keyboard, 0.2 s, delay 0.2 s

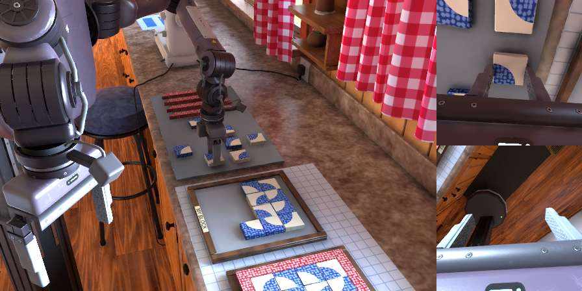R -192 402 418, 0 100 0, -44 0 -90, 110. L -27 724 1109, 0 100 1, 28 0 -96, 49. Base. Camera 762, -1 53 85, 100 2 0

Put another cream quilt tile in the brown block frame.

L> d9 r13 s29 k1 x6
